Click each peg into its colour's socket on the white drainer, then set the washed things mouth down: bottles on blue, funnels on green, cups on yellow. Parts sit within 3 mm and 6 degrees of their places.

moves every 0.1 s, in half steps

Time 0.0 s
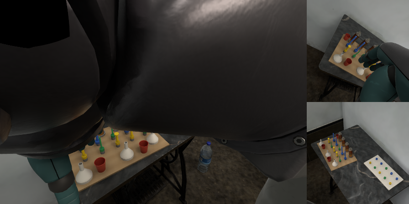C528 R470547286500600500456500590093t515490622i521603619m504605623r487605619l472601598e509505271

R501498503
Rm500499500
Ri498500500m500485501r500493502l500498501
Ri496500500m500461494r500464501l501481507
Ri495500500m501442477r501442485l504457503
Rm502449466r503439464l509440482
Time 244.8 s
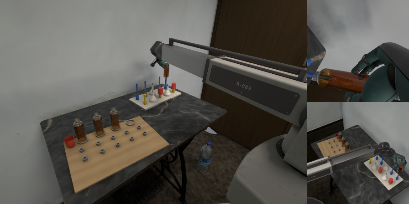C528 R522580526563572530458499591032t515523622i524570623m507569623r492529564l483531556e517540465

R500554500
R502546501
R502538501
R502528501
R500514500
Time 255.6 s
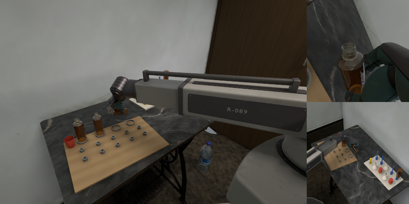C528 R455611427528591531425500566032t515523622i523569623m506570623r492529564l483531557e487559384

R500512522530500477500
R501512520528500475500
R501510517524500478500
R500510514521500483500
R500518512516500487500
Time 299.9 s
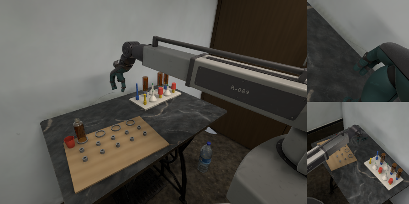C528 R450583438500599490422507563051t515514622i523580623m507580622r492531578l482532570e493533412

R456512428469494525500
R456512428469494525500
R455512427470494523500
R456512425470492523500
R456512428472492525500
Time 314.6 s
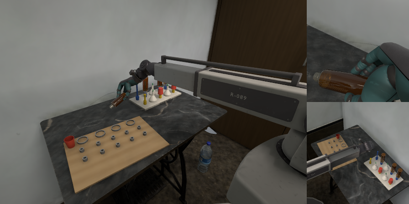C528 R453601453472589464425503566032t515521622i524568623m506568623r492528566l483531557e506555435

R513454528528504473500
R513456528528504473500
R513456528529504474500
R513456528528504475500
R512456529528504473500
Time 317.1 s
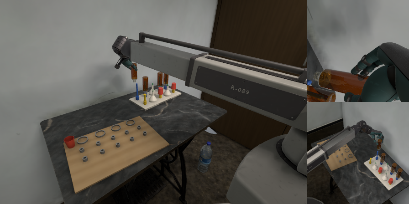C528 R468567481553572545436499577032t515522622i524568623m506568623r492528564l483531557e480531423

R522502493503500499500
R519502493503500499500
R511502498
R504504501
R502512501
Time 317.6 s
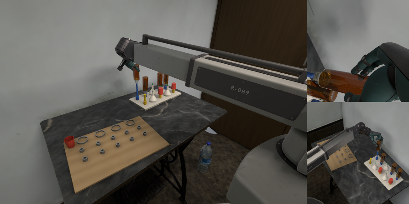C528 R471568480553571546436498577032t515522622i524568623m506568623r492528564l483531557e483532420

R502522501
R501536503
R501548503
R502558504
R502560504
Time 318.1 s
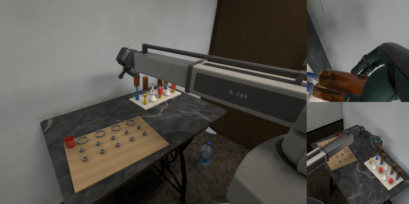C528 R471581480553571546436498577032t515522622i524568623m506568623r492528564l483531557e483541420

R501554503
R501546503
R501536503
R501528503
R502516501
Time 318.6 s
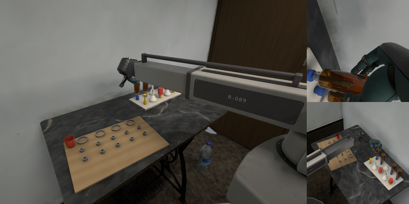C528 R471591481553571546436498577032t515522622i524568623m506568623r492528564l483531557e483551421

hold
hold
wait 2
R500502500498500499500
R500506500
R501508503t501509498i499495499m500497499
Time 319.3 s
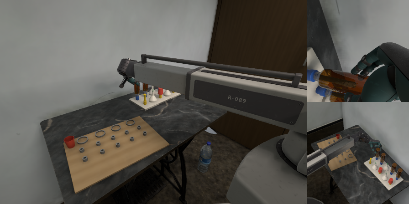C528 R471592481554571546436499577032t515522622i524568623m506568623r492528564l483531557e483552421

R501504503t500503500i500498500m500499500r500500499l501500500
Rt500499500i500501500m500501500r500499500l499500500
Rr499500500l500500501
Rt501499500i500501500m500501500r500501500l500500501
Ri500501500m500501500r500501500l501500500
R502500501t501497500i500503500m500503500
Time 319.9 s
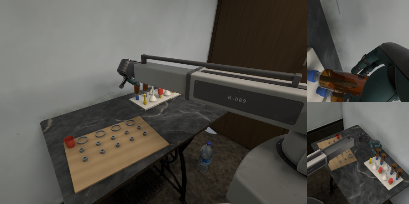C528 R471592481554571546436499577036t515519622i524570623m506570623r492529565l483530557e483553421

Rt500494500i500508500m500508500r500500503l500500503
Rt500494500i500510500m500510500l500500505
Rt499497500r499502509l500501510
Ri499503500
Rr499501505l500501504
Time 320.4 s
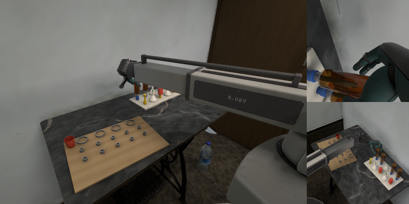C528 R471592481554571546436499577052t515514622i524580623m506580623r492530574l482531566e483553421

Rr500501503l500501502
Rr500501503l500501502
hold
Rl500501504
hold
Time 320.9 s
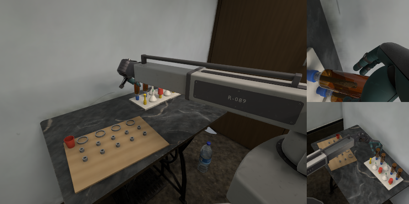C528 R471592481554571546436499577052t515514622i523580623m506580623r492531578l482532569e483553421

hold
R500488500
R498472499t500501500i500501500
R498444496499500502500t500503500m500498500
R495424489496498502500t501508499i500498500m500496500r500499497l501499498
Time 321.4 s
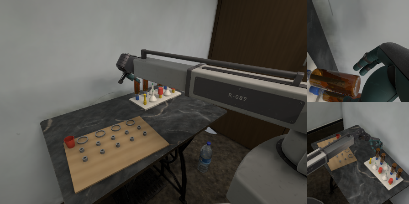C528 R470584480553571546436499577050t515516622i523581623m506580623r492532578l482532570e483547421

R481446466486496510500t500501500i500499500m499500500r500499500l500500501
R466484442476494518500t500502500i500501500m500499500r500500499l500500501
R460508430472492520500t500496500i500501500m500502500r500500501
R460518430472492520500t500497500
R460520430471492522500
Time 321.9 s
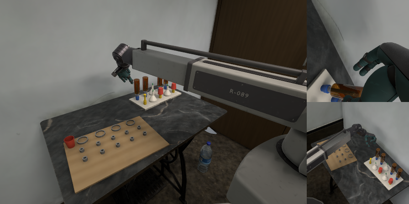C528 R460582463538587532431504572050t515516622i523581623m506580623r492531578l482532570e482537414

R458522429470492523500
R458522429470492523500
R458522429471492522500
R460524430470490521500
R460524430469490522500
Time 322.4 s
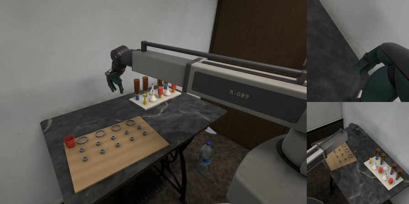C528 R448588443518598509424508564050t515515622i523581623m506580623r492531579l482532570e483537408

R460524430470492523500
R458524429470492523500
R458524429470492521500
R458524429470492521500
R458526432470492523500
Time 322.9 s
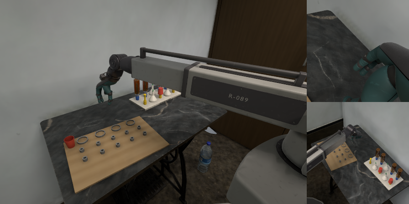C528 R436595422498599483418508556050t515515622i523581623m506580623r492531579l482532570e482542403

R458526432470492523500
R458526432471492522500
R458526429470492521500
R458526429469492522500
R458528432470492523500
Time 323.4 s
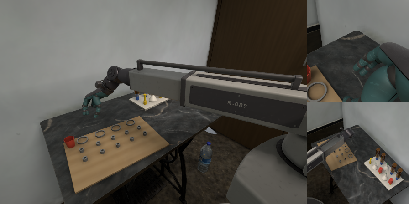C528 R423601402481589457412505548050t515515622i523581623m506580623r492531579l482532570e480553399

R459526435471492522500
R461524439472492520500
R467522448477494516500
R478516461482496512500
R488510478490498508500
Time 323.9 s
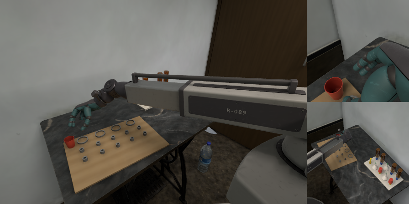C528 R414606388472575440409501542050t515515622i523581623m506580623r492531579l482532570e476566395

hold
hold
hold
R492514480
R484528459
R483534457
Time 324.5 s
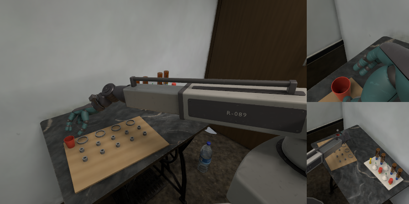C528 R412609383472575439409500542050t515515622i523581623m506580623r492531579l482532570e474569391

R488534471
R492528480
R496524488
hold
R500502500
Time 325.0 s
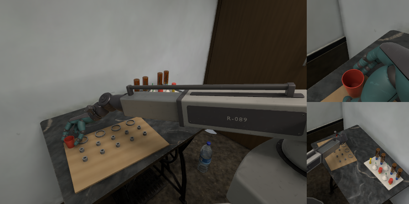C528 R410616377472575440409500542050t515515622i523581623m506580623r492531579l482532570e472575386

hold
Rt500504500m500497500
Rt500505500i500498500m500495500
Rm500495500
Rm500495500
Ri500498500m500495500
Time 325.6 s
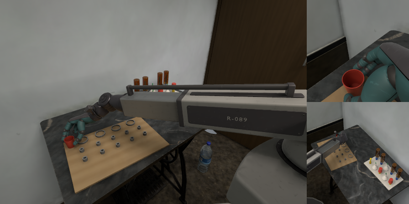C528 R410616377472575440409500542042t515520622i523579623m506574623r492531579l482532570e472575386

Ri500498500m500495500
Rt500503500i500497500m500495500
Rt500504500i500495500m500495500
Rt500504500i500493500m500495500
Rt500501500i500493500m500499500
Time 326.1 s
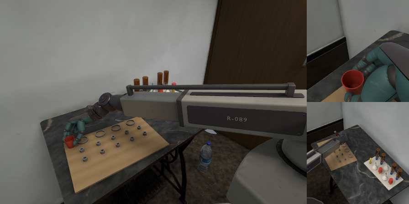C528 R410616377472575440409500542033t515522622i523573623m506568623r492531579l482532570e472575386

Rt500499500i500492500
Ri500493500m500501500
Rt500505499i500497499m500497499r500500499
Rt500509498i500498499r500499497l501500498
Rm500496499r500499496l501499497
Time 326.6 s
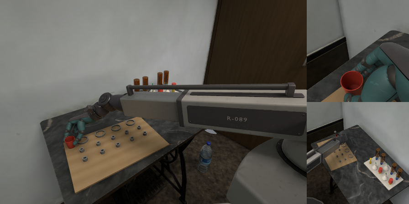C528 R410616377472575440409500542031t515521622i524568624m506566623r492531578l482532570e472575386

Rr500499496l501499496
Rt501506499i499497499r500499496
hold
Rr500499496l501500498
R502488504
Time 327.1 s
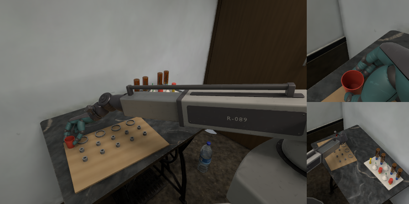C528 R410616377472575440409500542030t515522622i523568623m506566623r492530573l483531565e472575386

R503466507504500498500
R508458513512500493500
R515470522522500488500
R519484529530500486500
R520490532533500486500
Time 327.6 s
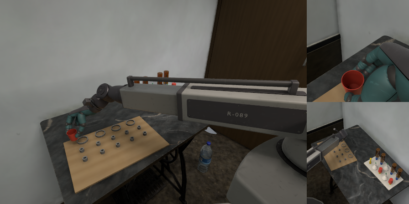C528 R413609382478585452409500542030t515522622i523568623m506566623r492529572l483531564e473565385

R520492532534500484500
R522496531535502483500
R521498533535502483500
R521498533535500483500
R520502532534500484500
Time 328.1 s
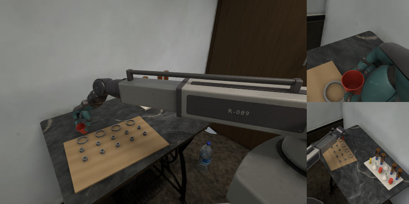C528 R419609391492598482410501543030t516522622i523568623m506566623r492529572l483531564e472557381

R521506530534500484500
R521506530535500483500
R521506533535502483500
R521508533535502483500
R520508532535500483500
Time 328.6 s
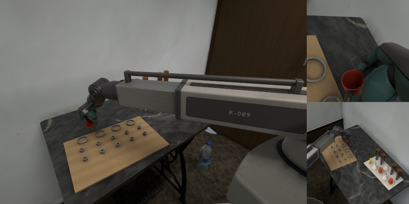C528 R425610401507599514410501544030t516522622i523568623m506566623r492529572l483531564e471557375

R521508530534500484500
R522510531534500484500
R520510532535500483500
R520510532535500483500
R519510529532502485500
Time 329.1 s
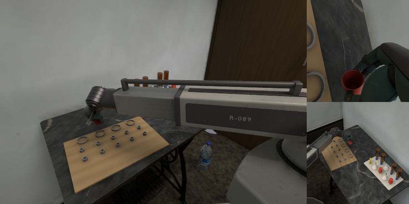C528 R431613410522587544410500544030t516522622i523568623m506566623r492529572l483531564e470563369

R517510525528502487500
R513514520521500490500
R509524515514500493500
R505528511511500495500
R504526505
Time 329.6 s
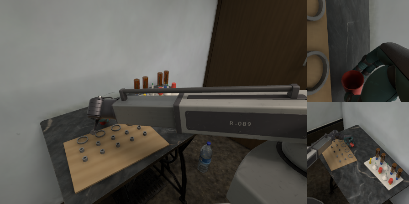C528 R434617415529576559411500545030t516522622i523568623m506566623r492529572l483531564e469572367

R503520502t500503499i500499500m500498499
R501508503500500500500t499500500i499500500m499500500r500500501
Rt500499500i500501500m500501500r500500501
Rr500500499
R502500501t501499500i500501500m501502500r500500499
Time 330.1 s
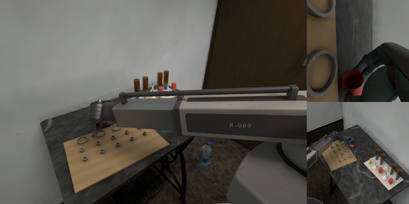C528 R434620416530575559410500545033t515520622i523569623m506567623r492529572l483531564e469574367

Ri500502500m500502500
Rt500495500i500505500m500506500l500500501
Ri500507500m500509500r500501503l500500502
Rt500497500m500508500
Rt500501500r499501503l500500502
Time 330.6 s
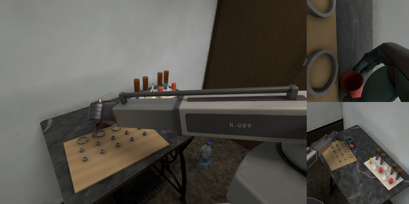C528 R434620415529575559410500545046t515516622i523576623m506577623r492530575l483531565e469574367

Ri501502500r499501503l500501503
hold
Rr500501502l500501503
hold
Rl500501502
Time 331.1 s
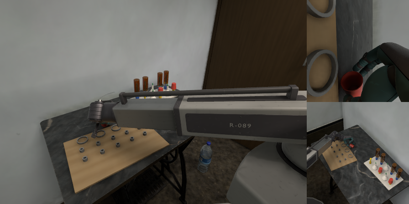C528 R434620415529575559410500545045t515518622i524578623m506577623r491531578l482532569e469574367

Rl500501502
hold
R502498504493500503500
R503496507480500508500l500500501
R503494507472500513500
R504494508468498515500
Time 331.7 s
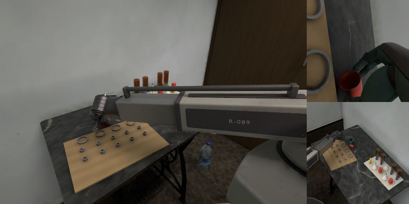C528 R435619416524585548410500544045t515518622i524578623m506577623r491532579l482532570e471570372

R504496508466498516500
R504494508466500516500
R503496507466498516500
R504498508466498516500
R505496511466500516500
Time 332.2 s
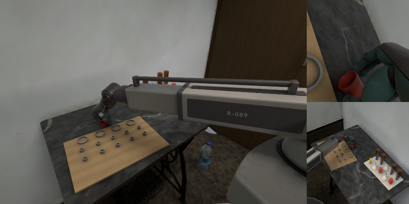C528 R435619416510598519410501543045t515518622i524578623m506577623r491532579l482532570e478565384

R503496509467500514500
R502498508467498514500
R504500508466498516500
R504500508466500516500
R504500508466500516500
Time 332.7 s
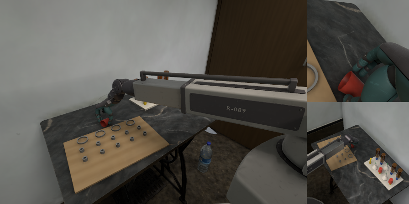C528 R435619417496599488409502542045t515518622i524578623m506577623r491532579l482532570e484565399

R503502509466498516500
R503502509466498516500
R504502508467500514500
R504504508467500514500
R504506508467498517500
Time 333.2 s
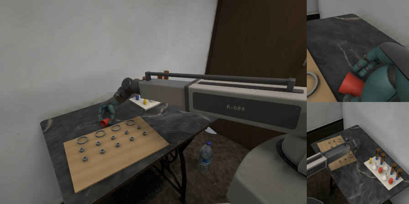C528 R435619418483590459409501540045t515518622i524578623m506577623r491532579l482532570e489570413

R503504507467498517500
R503504507466500516500
R503506507467500514500
R504506508470498514500
R503506507473498511500
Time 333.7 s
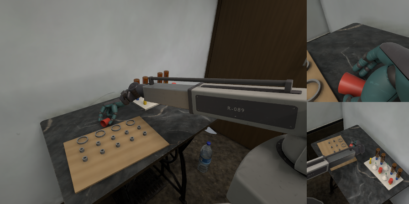C528 R436620419473571435408500539045t515518622i524578623m506577623r491532579l482532570e493580424

R502504504480500508500
hold
R502500501
hold
hold
R506500502500504500500
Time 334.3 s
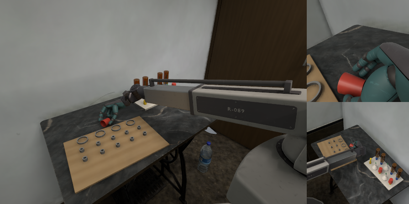C528 R436620419470566431408500539045t515518622i524578623m506577623r491532579l482532570e494583427

R511500502500508500500t500501500i500498500m500498500
Rt500505500i500495500m500495500
R503500502
R501500503500502500500i500496500m500495500
Rt499504500i500496500m500495500
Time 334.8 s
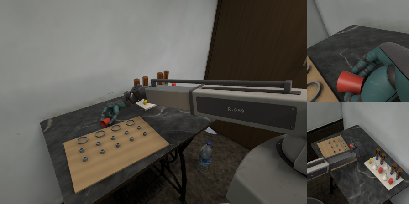C528 R437620419468566432410500543035t516522622i524572623m506571623r491532579l482532570e496583426

R502498501i500496500m500495500
Rt500504500i500496500m500495500
Rt501500500i500496500m500495500
Rt500503499i499500500m500499500
Rt500506498i499499499m500499499r500499496l501500498
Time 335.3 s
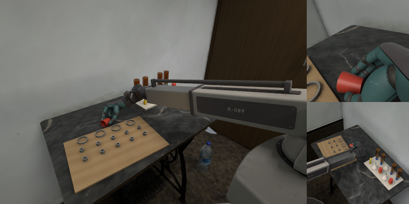C528 R437620419468566432410500543030t515523622i524569623m506567623r491532578l482532570e496583426

Rm500500499l501499497
Rt500506499i500497500m500497499r500499496l501499496
Rr500499496l501499497
hold
Rr500499496l501500498
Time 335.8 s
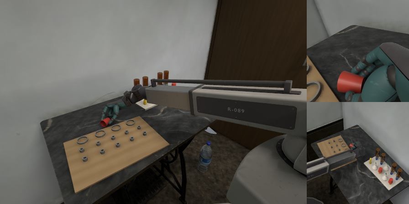C528 R437620419468566432410500543029t515525622i524569623m506568623r492530573l483531565e496583426

R502496501
R502478501
R505458503503500499500
R515450514512502493500
R527452525522502485500
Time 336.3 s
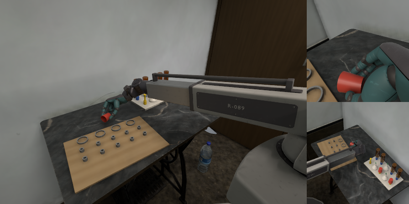C528 R439612421470571436410501544029t515525622i524569623m506568623r492530572l483531563e497576425

R534462532528504483500
R536474533531504482500
R537478534532504480500
R537478534531504478500
R536478533530504479500
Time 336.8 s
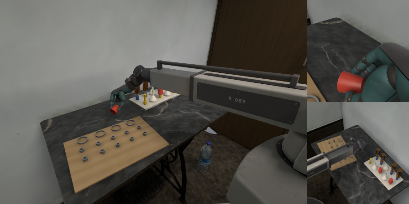C528 R449606431483590460412504548029t515525622i524569623m506568623r492530572l483531563e501559422

R535478535532504480500
R535480535532504480500
R536480533532504480500
R536482533532504480500
R534480532532504480500
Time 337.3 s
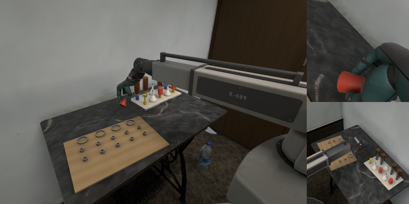C528 R459601441499599489415505553029t515525622i524569623m506568623r492530572l483531563e503549417

R534482532531506478500
R536482533531506478500
R536482533532504480500
R536482533532504480500
R536484533530504479500
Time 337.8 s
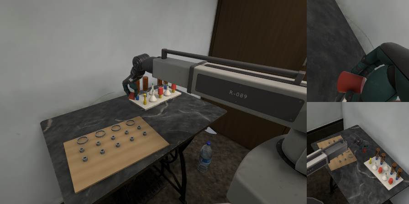C528 R469595450518597517419505558029t515525622i524569623m506568623r492530572l483531563e503545411

R536484533531504478500
R536484533533504479500
R535486535532504480500
R535486535532504480500
R536488533532504480500
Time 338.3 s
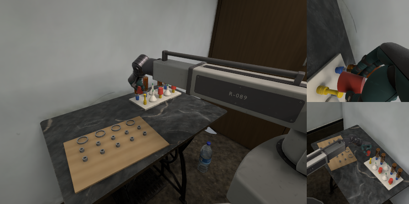C528 R479591460536583543422502562029t515525622i524569623m506568623r492530572l483531563e503545407

R532494528529504481500
R526502526523504484500
R517518518515504488500
R511532509509502494500
R504524505
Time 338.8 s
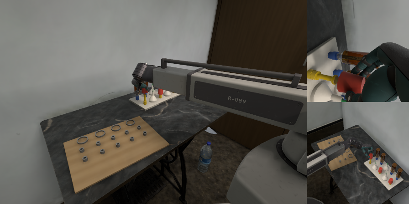C528 R485594465546571554424500564029t515525622i524569623m506568623r492530572l483531563e503553405

hold
R502502501
hold
hold
hold
R501504503493500503500
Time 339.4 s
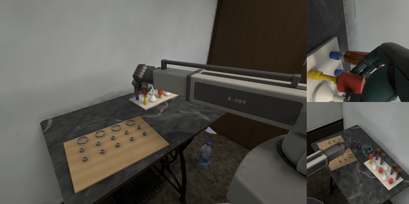C528 R485595465545571554423500564029t515525622i524569623m506568623r492530572l483531563e504554405

R501510503488500504500
R501518503491500503500
R502524501
R502528501
R502530501
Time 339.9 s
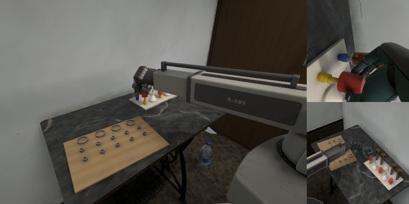C528 R485601465544574550423502564029t515525622i524569623m506568623r492530572l483531563e504557407

R502530501
R502526501
R501514503
hold
hold
hold
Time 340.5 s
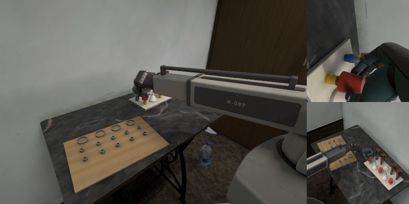C528 R485605465544574550423502564029t515525622i524569623m506568623r492530572l483531563e504561407

R503500502498500503500
R503502502497500505500
R503504502
R502508501499500502500t500504499
R502506501t500501500i500499500m500499500r500500499
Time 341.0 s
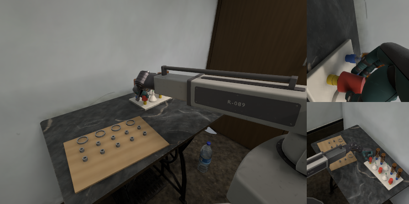C528 R485606465542576549423501564029t514524622i524569623m506568623r492530572l483531563e505561407

Rt500499500i500501500m500501500r500500501
Rr499500500
Rt500499500i500501500m500501500r500500499
Rt500499500i500502500m500501500r500500499
Rt500497500i500503500m500503500
